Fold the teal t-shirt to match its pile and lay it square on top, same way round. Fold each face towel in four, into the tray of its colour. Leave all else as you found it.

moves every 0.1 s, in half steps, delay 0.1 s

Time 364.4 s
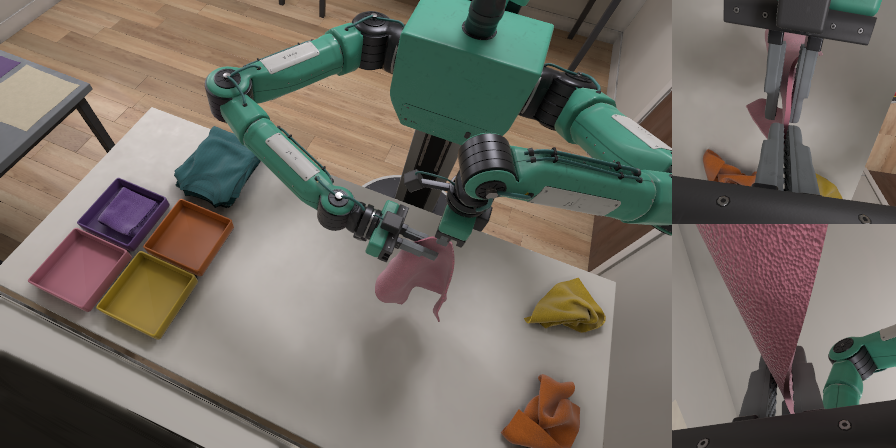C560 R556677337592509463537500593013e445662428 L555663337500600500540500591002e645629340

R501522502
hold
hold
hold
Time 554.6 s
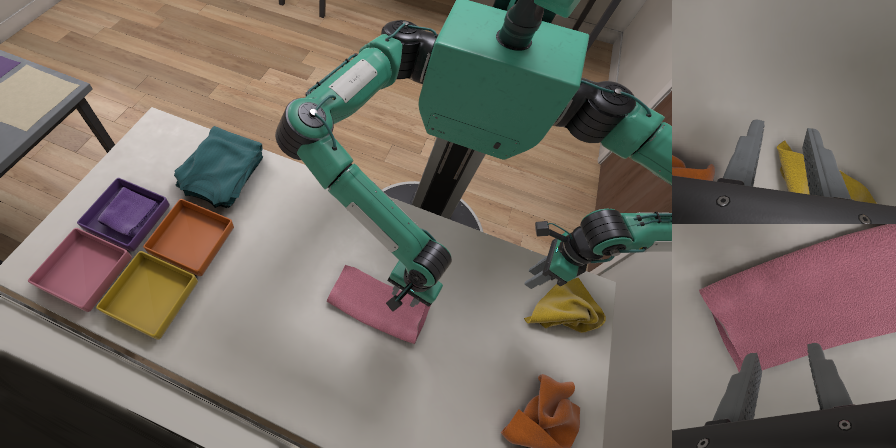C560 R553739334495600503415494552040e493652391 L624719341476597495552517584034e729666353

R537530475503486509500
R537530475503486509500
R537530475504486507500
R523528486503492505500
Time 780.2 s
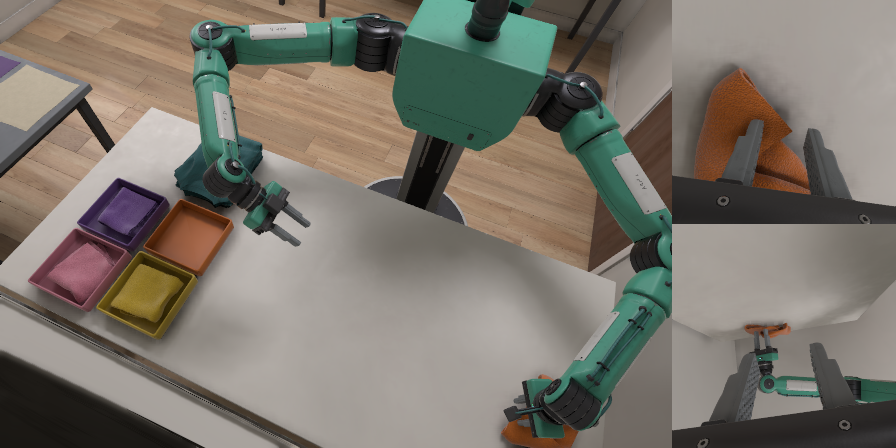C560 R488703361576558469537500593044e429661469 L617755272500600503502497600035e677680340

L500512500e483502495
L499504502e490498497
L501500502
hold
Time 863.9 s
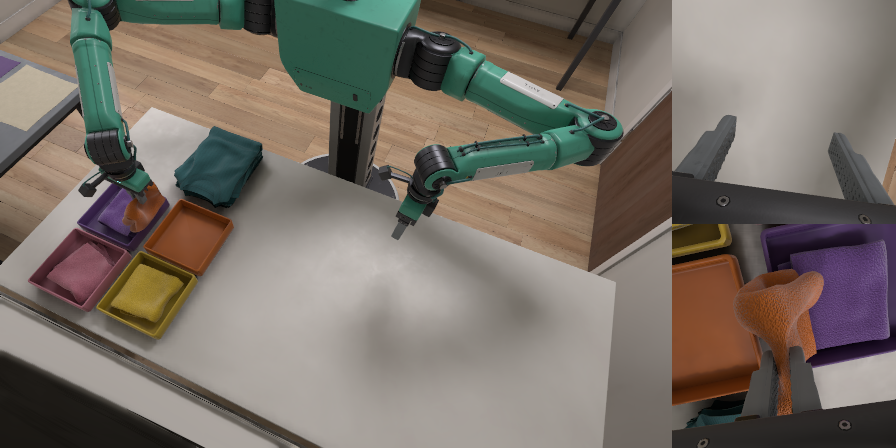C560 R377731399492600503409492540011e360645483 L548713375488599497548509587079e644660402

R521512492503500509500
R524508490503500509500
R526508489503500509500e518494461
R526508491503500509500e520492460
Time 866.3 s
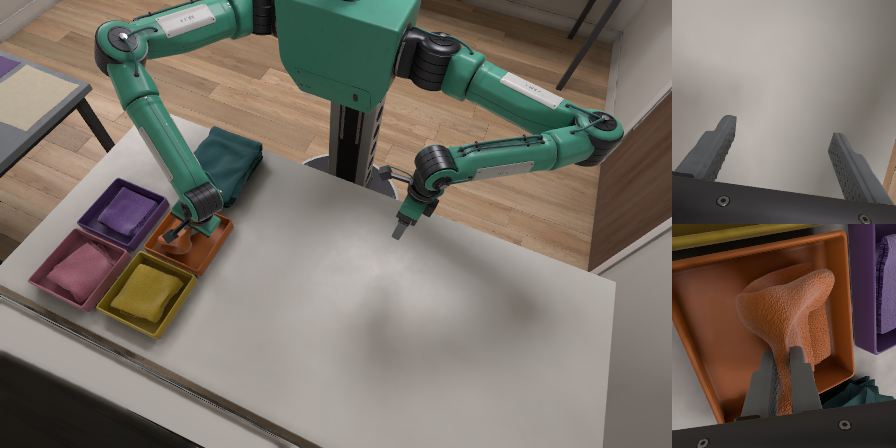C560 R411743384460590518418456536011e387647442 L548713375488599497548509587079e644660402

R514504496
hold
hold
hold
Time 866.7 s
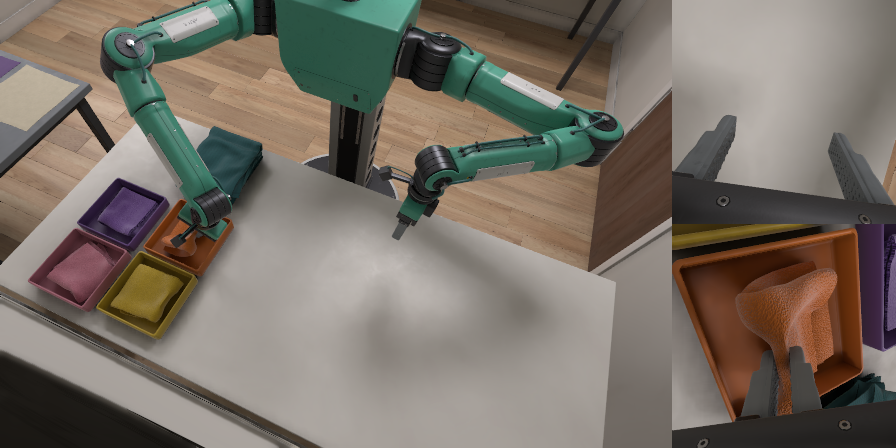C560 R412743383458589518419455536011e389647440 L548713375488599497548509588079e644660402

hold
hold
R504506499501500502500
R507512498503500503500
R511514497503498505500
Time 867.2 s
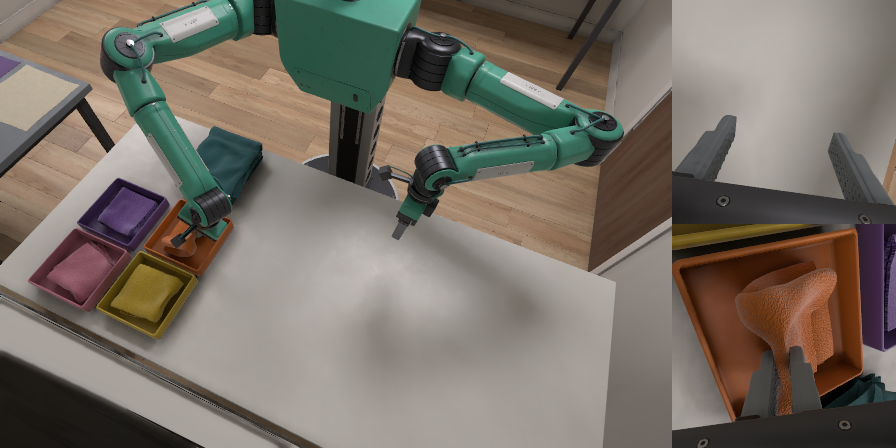C560 R412744383458589519419454536011e390649439 L548713375488599497548509587079e644660402

R511514497
R509514498501500504500
R509514498503500505500
R506512500
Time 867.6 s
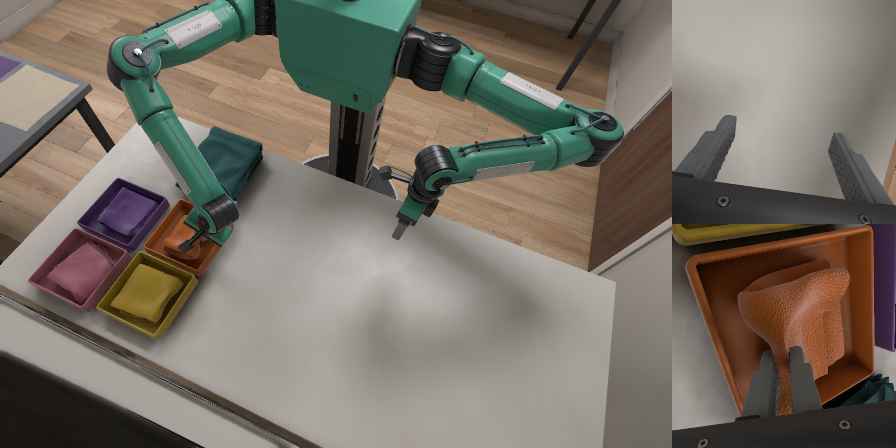C560 R415748382455587520420451535011e394651436 L548713375488599497548509588079e644660402

R502512501501500502500
R499512502499500502500
R501512502499500502500
R501512502
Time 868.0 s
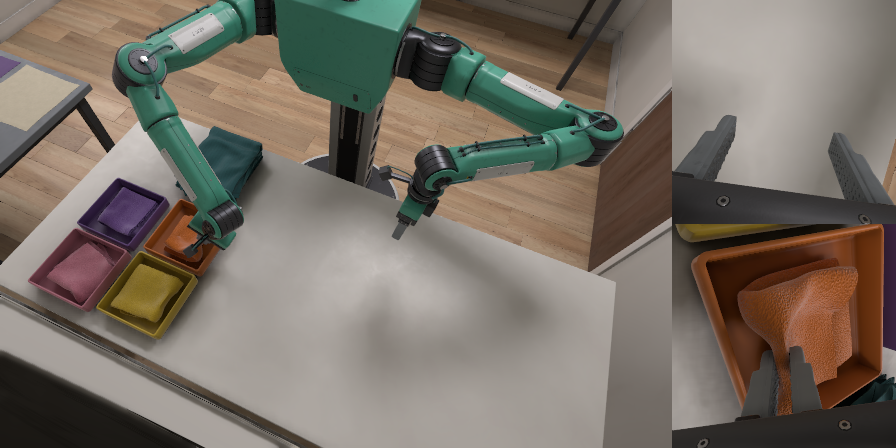C560 R416751382454586520421449535011e395653434 L548713375488599497548509587079e644660402

R501512502
R497508503e496520501
R494506505e488526507
R492504506
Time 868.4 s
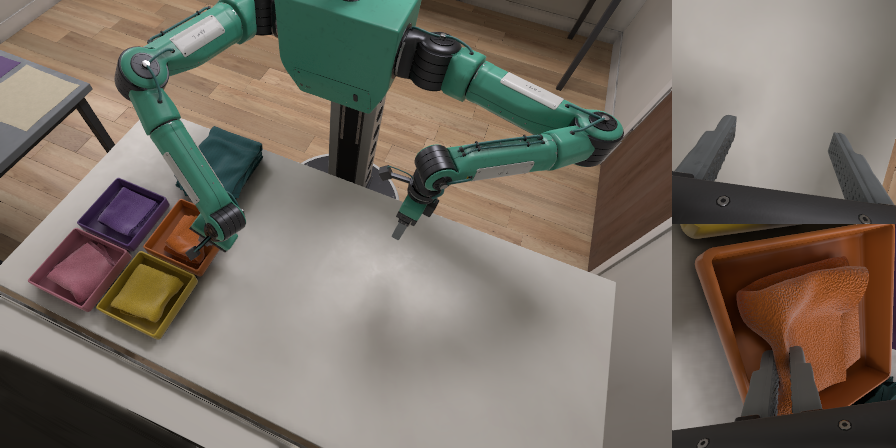C560 R416753382453586521421449535011e394656435 L548713375488599497548509587079e644660402

R494504507
R493504504500500500500
R493504504499500498500
hold
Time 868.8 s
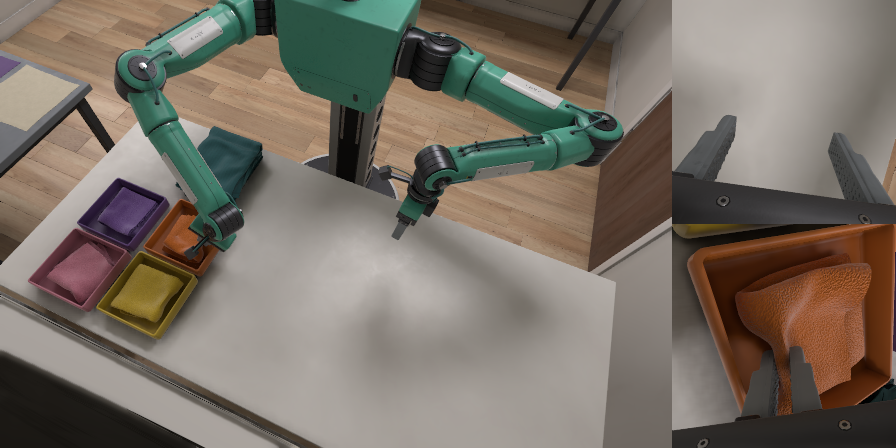C560 R414754382454586521421449535011e393657436 L548713375488599497548509587079e644660402

hold
hold
hold
R501498504501500498510
R503496505499500498513
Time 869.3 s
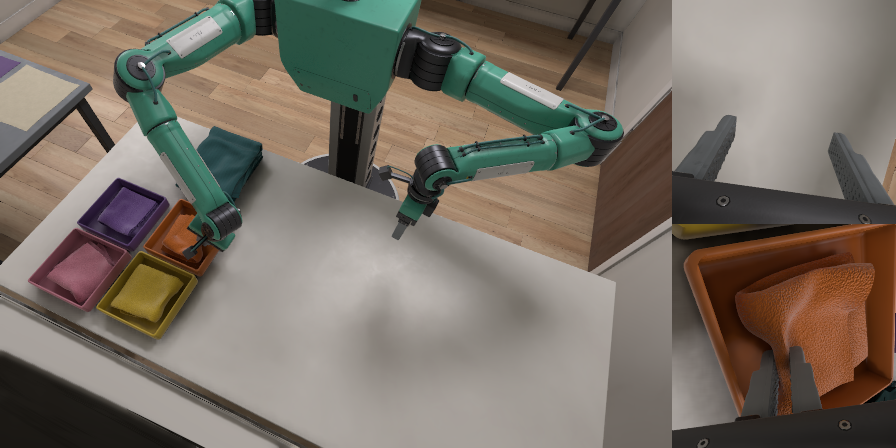C560 R414754382454587520421450535011e392657436 L548713375488599497548509587079e644660402

R503494505497500495500
R503492503497500495500
R503492503497500495500
R504492501
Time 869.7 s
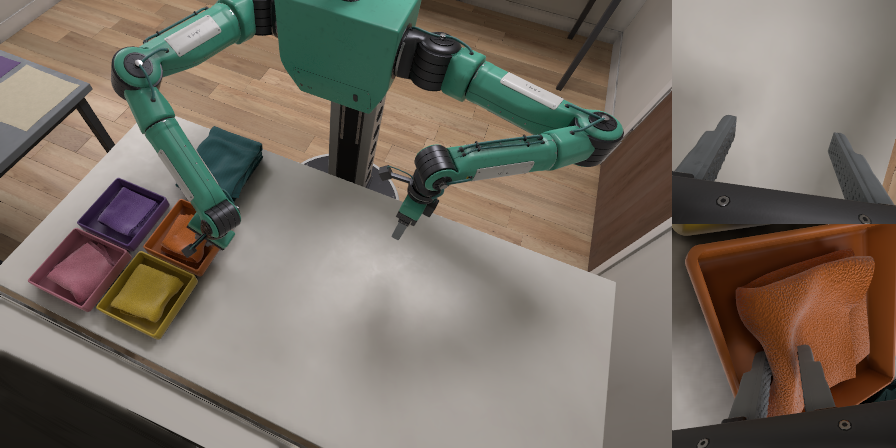C560 R415753383457588519419453536024e391656437 L548713375488599497548509587079e644660402

R502490501499500496500
R504490501497500495500
R504486501497500495500
R504482499
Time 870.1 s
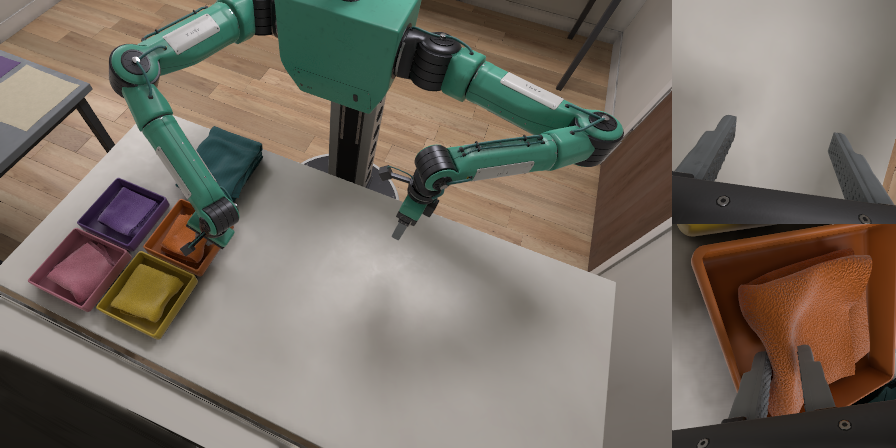C560 R416751382460590517418457536024e390655439 L548713375488599497548509587079e644660402

R504480499499500498500
R506480500499500498500
R504480499499500496500
R504478501497500495509
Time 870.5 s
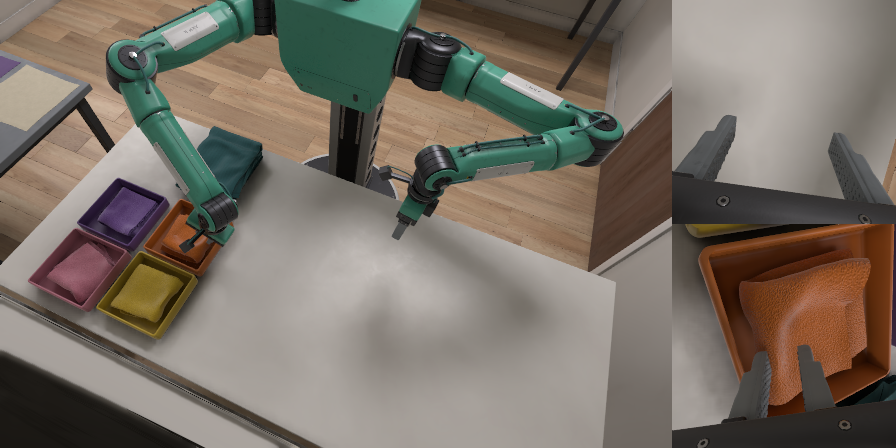C560 R417747382462591517417459537024e389653439 L548713375488599497548509587079e644660402

R501472504497500491500
R497466510494500486509
R493464510492500483500
R493464510491500483509
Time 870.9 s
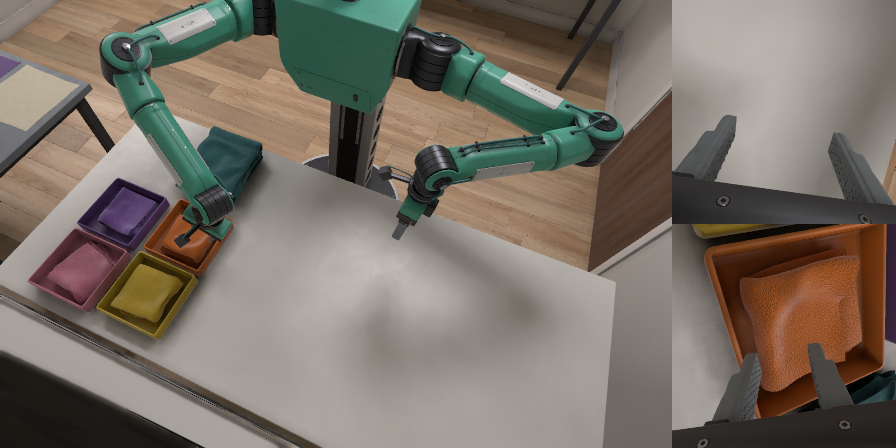C560 R417742382469594514414466538041e383650445 L548713375488599497548509587079e644660402

R493464510492500483500
R494464513493500481517
R487468523493500481500
R480474532492500483516
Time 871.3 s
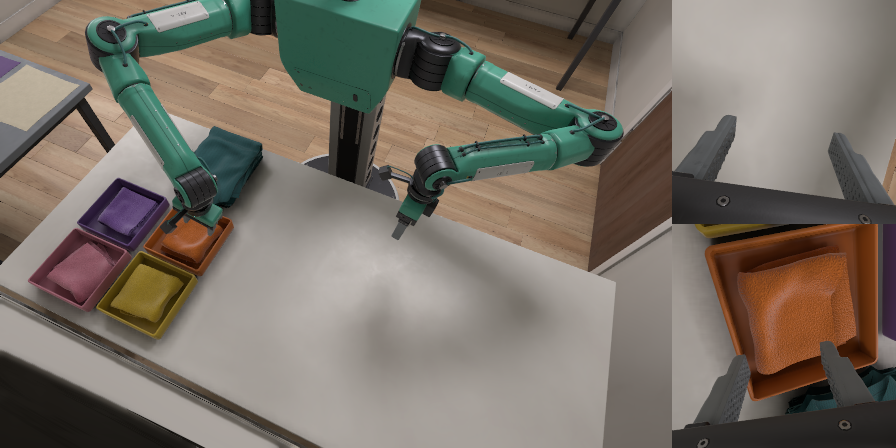C560 R416735385481598508410480539067e375648454 L548713375488599497548509587079e644660402

R476476539492500483500
R476476539493500481517
R476476539493500481500
R479478535492502483500e465500563
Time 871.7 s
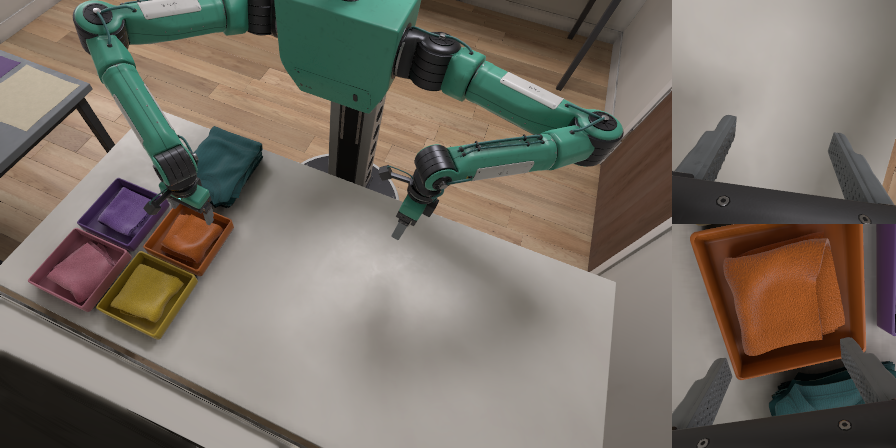C560 R411729392494600503409494540100e366648468 L548713375488599497548509587079e644660402

R487484523e480496538
R495492509499500496500
hold
R500500500
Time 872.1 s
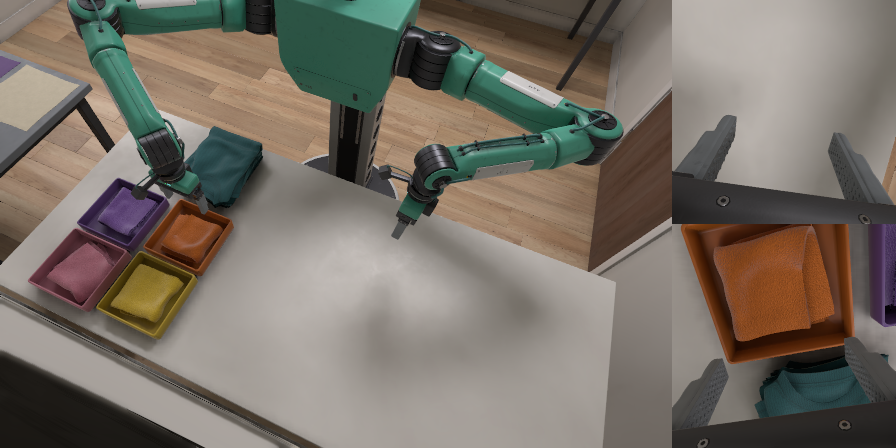C560 R409727396501600500409501540100e363647474 L548713375488599497548509588079e644660402

hold
hold
R499498504
hold
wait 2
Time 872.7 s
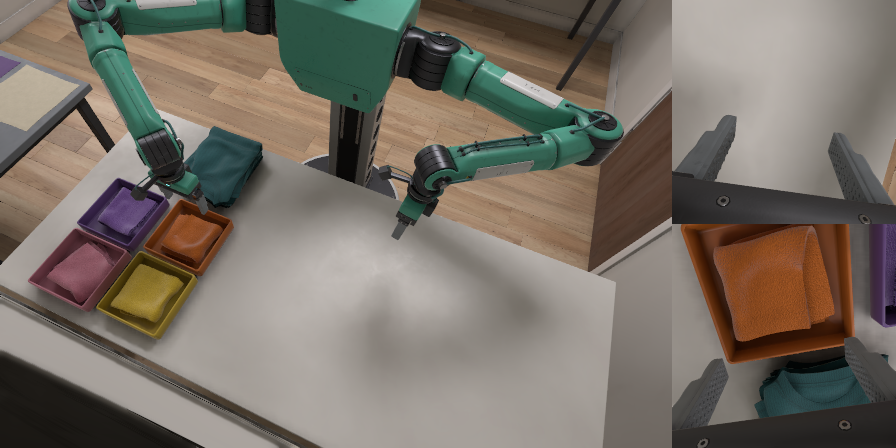C560 R408727396501600500409500540100e363647474 L548713375488599497548509587079e644660402

R519510491500500500493
R535520479
R544524471499500502493
R545524469
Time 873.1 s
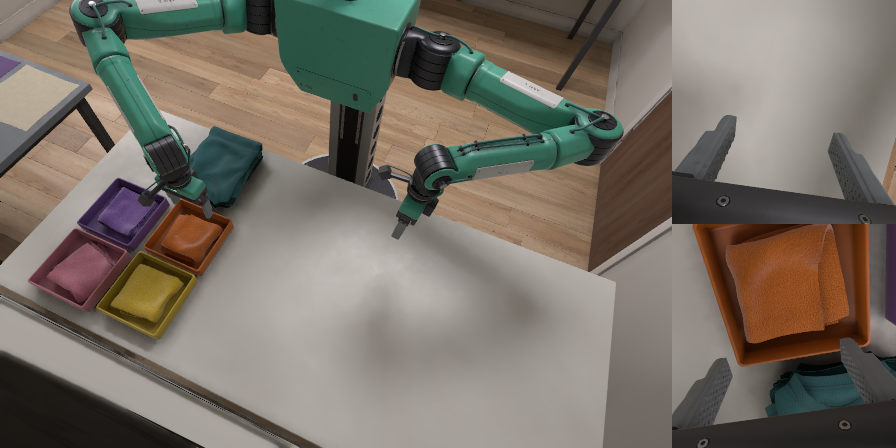C560 R414731392500600500409500541086e366649467 L548713375488599497548509588079e644660402

R546524472500500500493
R543524473e531510451
R543522473498500499493
R541524473
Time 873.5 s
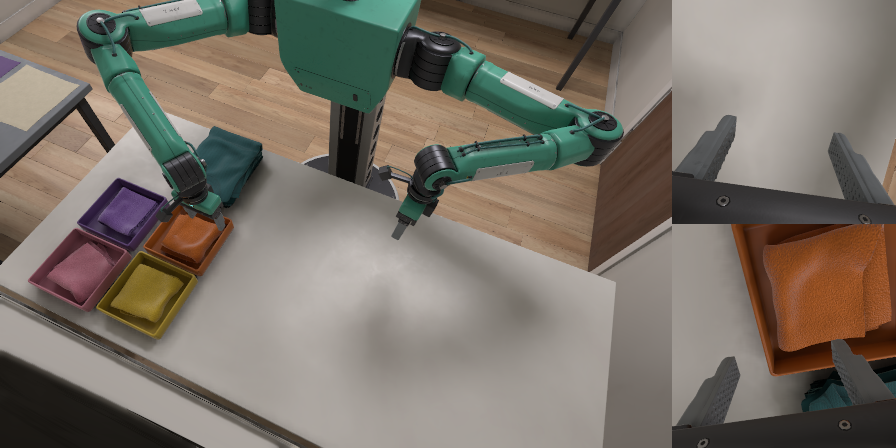C560 R424736385500600500409500541072e372651457 L548713375488599497548509587079e644660402

R533528479498500499493
R526530483
R521530485500500500495
R518528489
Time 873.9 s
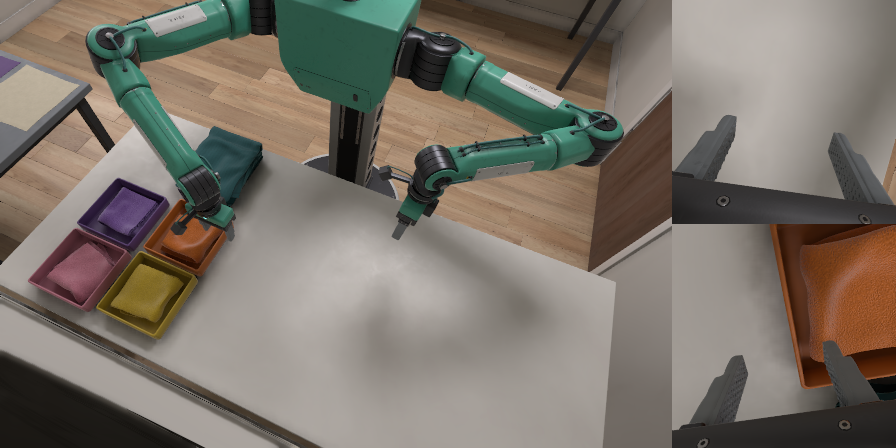C560 R430742381500600500409500541060e377655451 L548713375488599497548509587079e644660402

R512522493
R502516499
R499514502
R499512504
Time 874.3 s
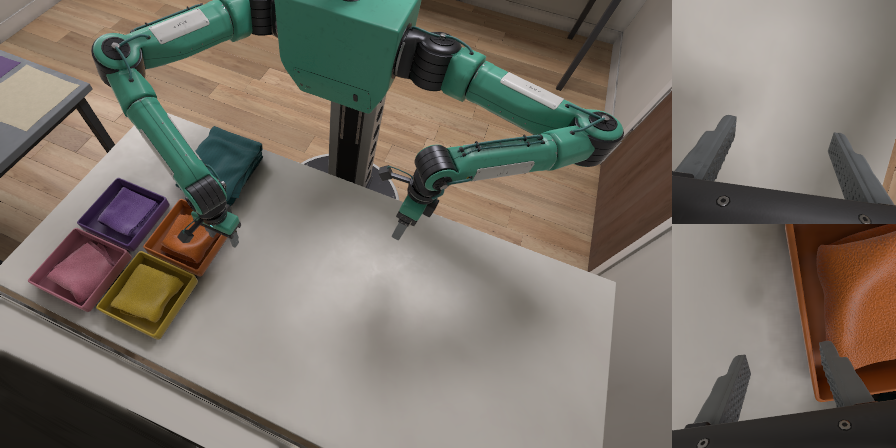C560 R432747379500600500409500541060e379658449 L548713375488599497548509587079e644660402

R499508504
hold
hold
R499498502
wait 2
R499506504
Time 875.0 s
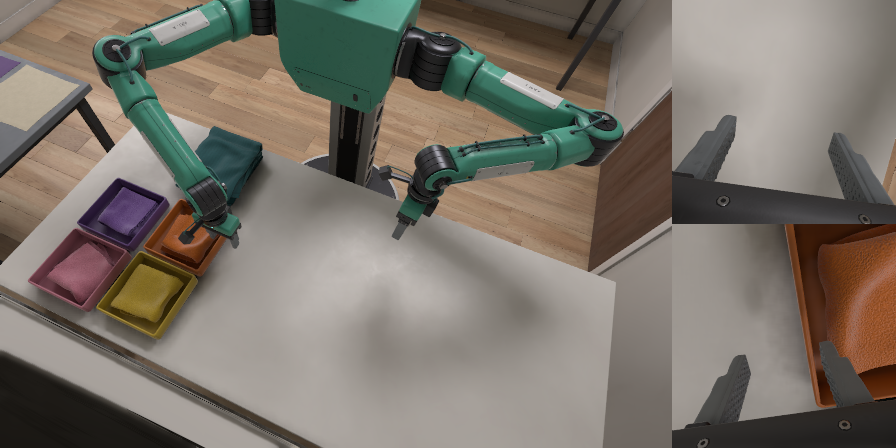C560 R432748380500600500409500541060e379659448 L548713375488599497548509587079e644660402

R501512504
R501516504
R501516504
R501516504
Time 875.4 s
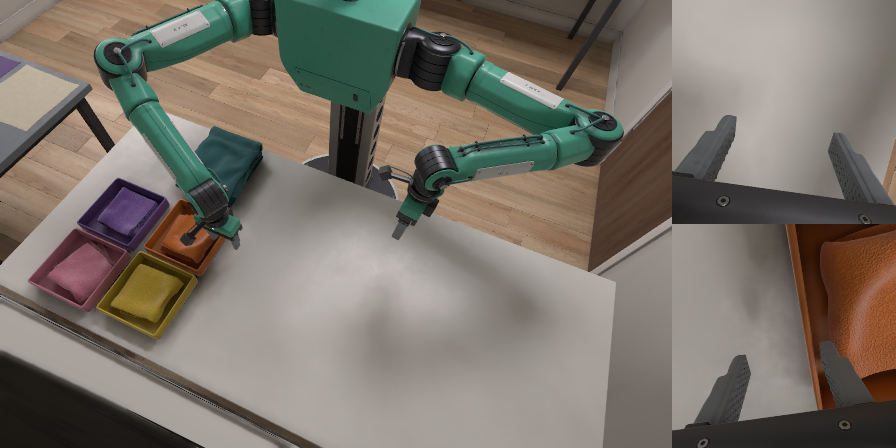C560 R432751380500600500409500541060e379660448 L548713375488599497548509587079e644660402

R501514504
R499514504
R499514504
R499514504
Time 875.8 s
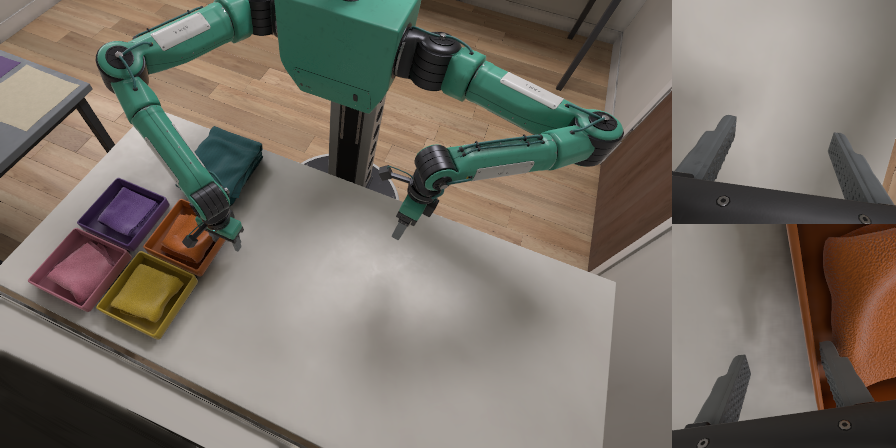C560 R432755380500600500409500541060e379662448 L548713375488599497548509587079e644660402

R501514504
R501514504
R499512504
R497506503
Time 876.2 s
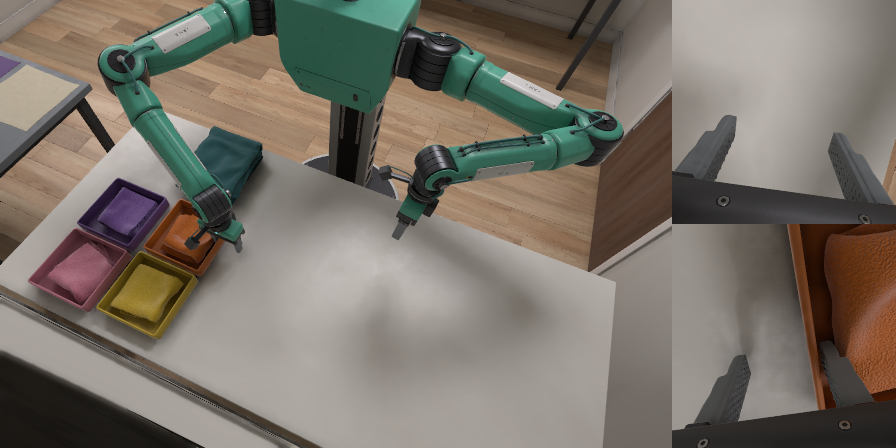C560 R432758381500600500409500541060e379664447 L548713375488599497548509587079e644660402

R494502505
R494498505
R494498505
R494498505
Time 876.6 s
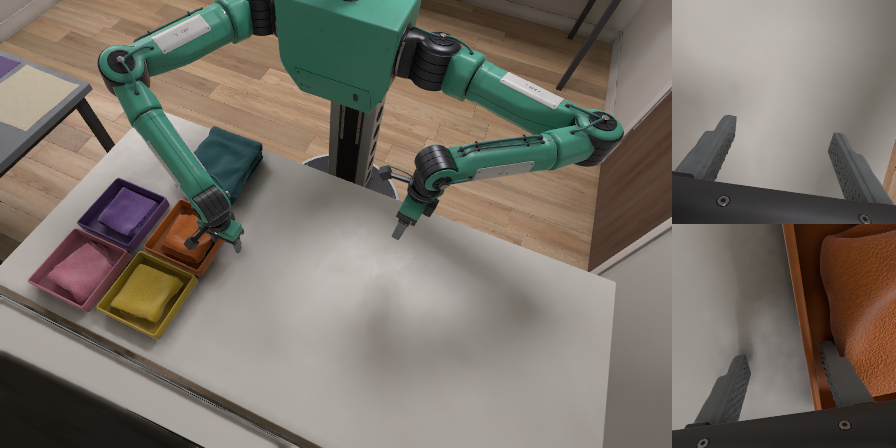C560 R431758381500600500409500541060e379664448 L548713375488599497548509587079e644660402

R494498505
R493496504
R493496504
R494498505
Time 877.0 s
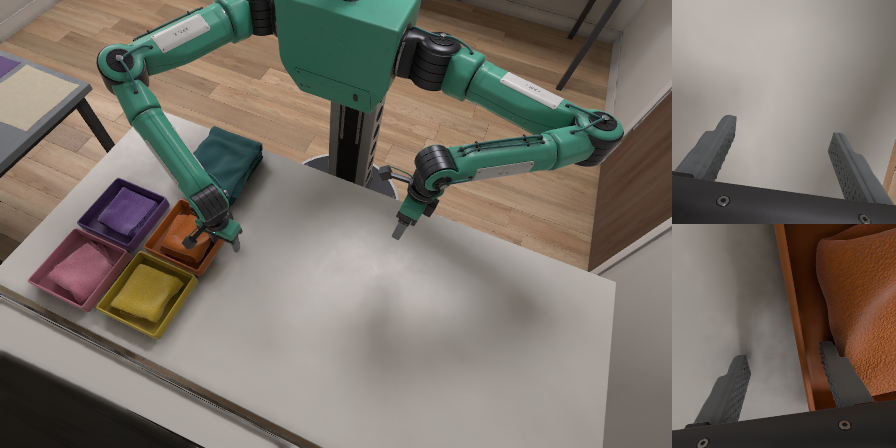C560 R430758382500600500409500541060e378664449 L548713375488599497548509587079e644660402

R494498505e501494498
R494496505
R494496505
R492498506
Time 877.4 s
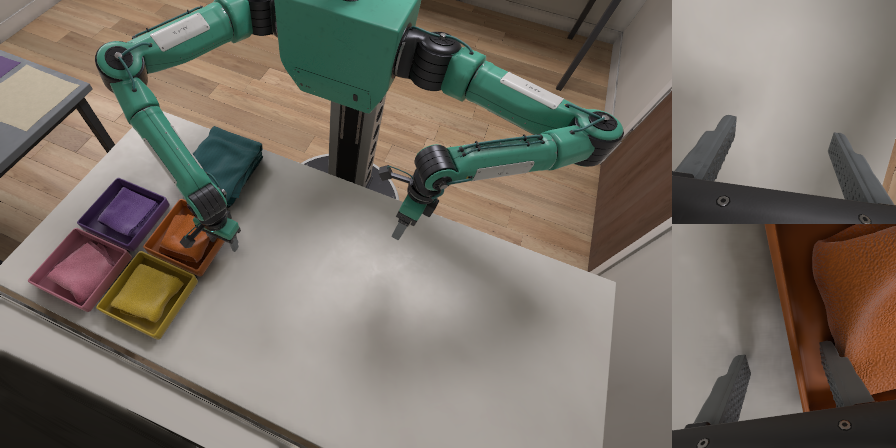C560 R429758382500600500409500541060e378663449 L548713375488599497548509587079e644660402

R492498506
R492496506
hold
R497498503
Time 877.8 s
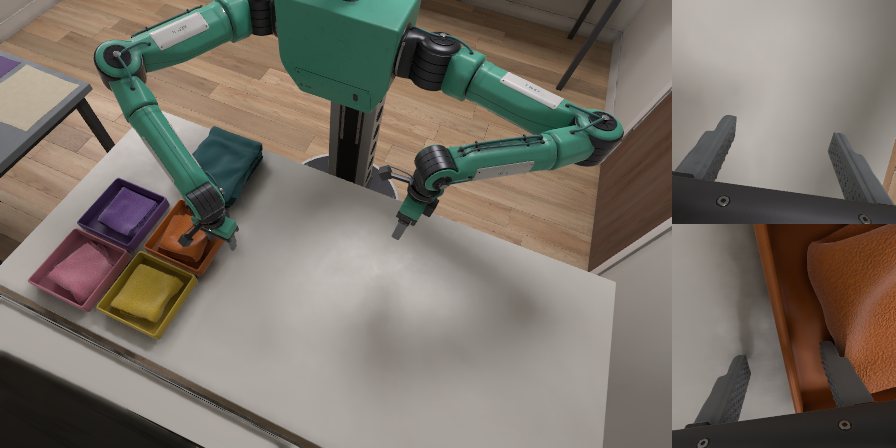C560 R428757383500600500409500541060e377663450 L548713375488599497548509587079e644660402

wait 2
R501496502
R504492501
R507490498
R507488498
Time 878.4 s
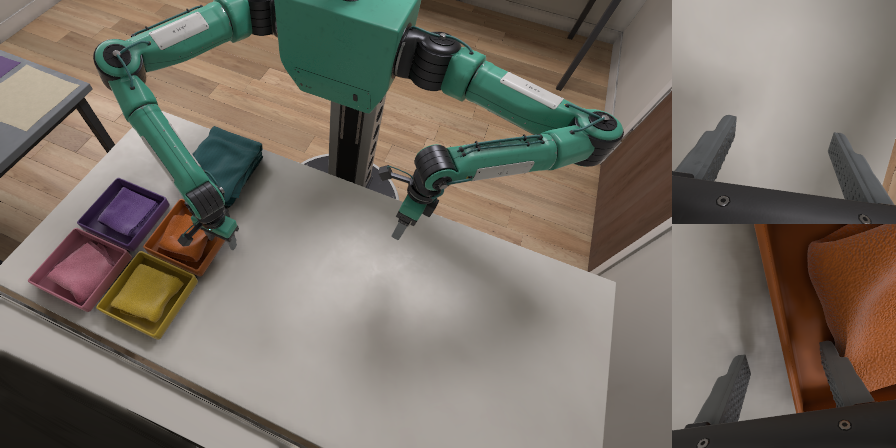C560 R428756382500600500409500541060e377662450 L548713375488599497548509587079e644660402

R504476501
R499462502
R498454501
R497452503500500500512
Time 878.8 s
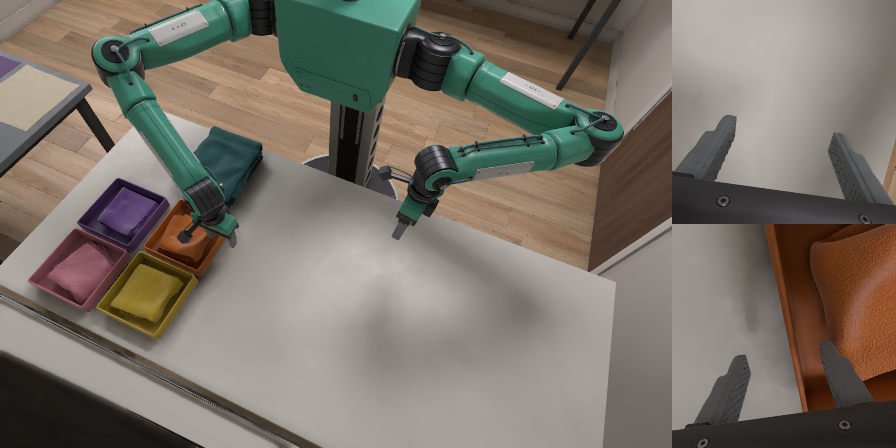C560 R429749382500600500409500541060e377659451 L548713375488599497548509587079e644660402

R486450511
R470446518500500500519
R462444524
R459444525500500500506
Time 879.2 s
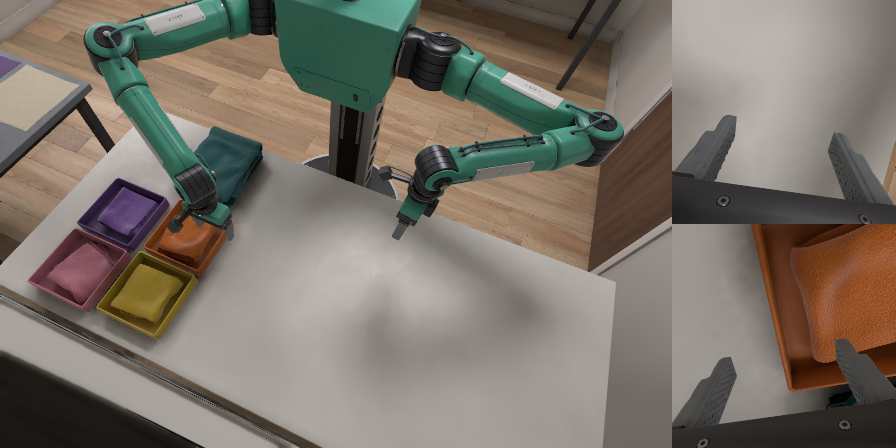C560 R424739385500600500409500541085e372653457 L548713375488599497548509587079e644660402

R455456524
R450468527500500500507e475480543
R447476530
R447474530500500500507
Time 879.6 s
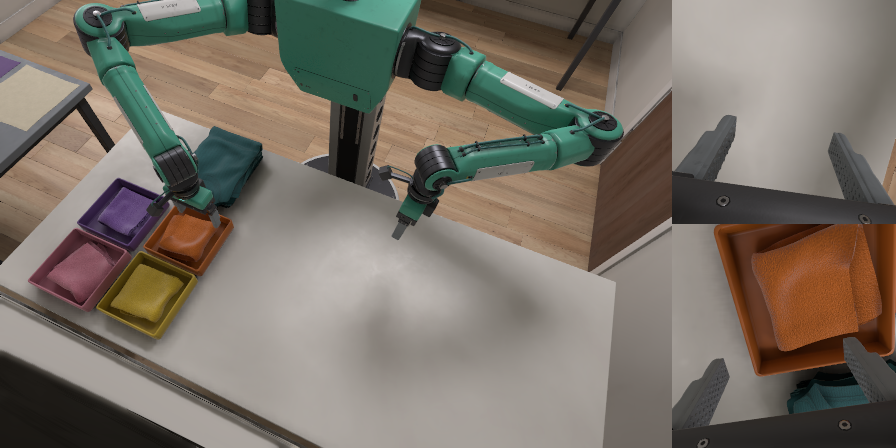C560 R414731390500600500409500541098e367649466 L548713375488599497548509587079e644660402

R447476530
R450476529
R467486519
hold
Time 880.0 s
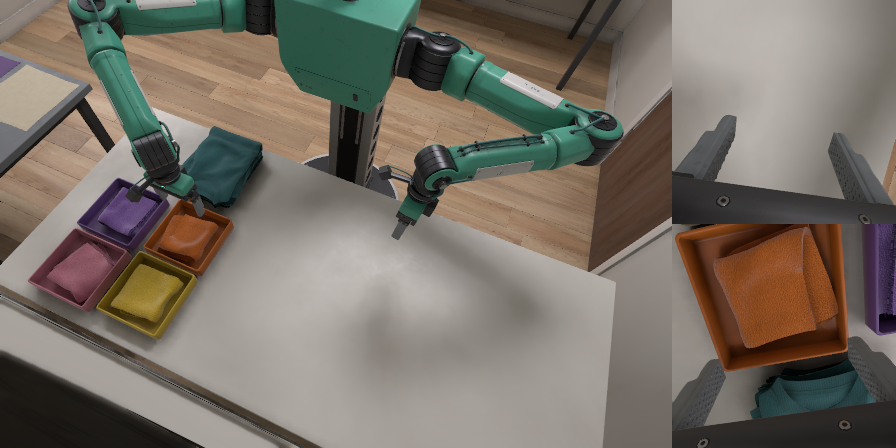C560 R404727395500600500409500540105e362648475 L548713375488599497548509587079e644660402

hold
R502498501
hold
hold
hold
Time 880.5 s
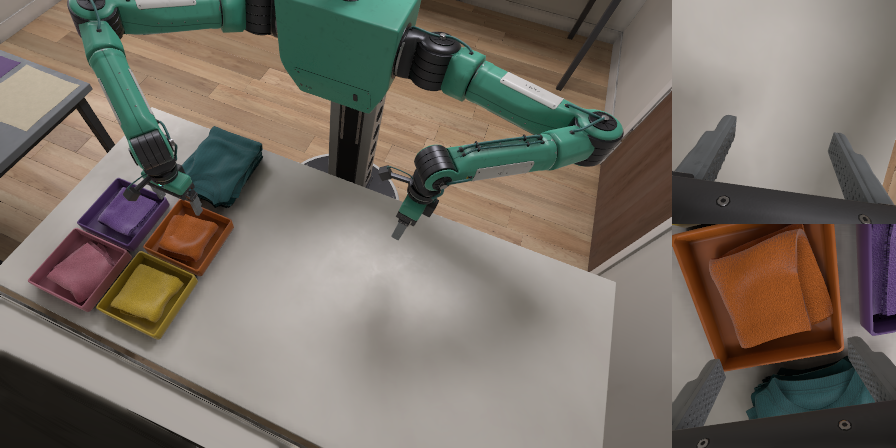C560 R404727395500600500409500541105e362648475 L548713375488599497548509587079e644660402

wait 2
R485470508
R468444516
R461432520
R460436522501500498503e492476535
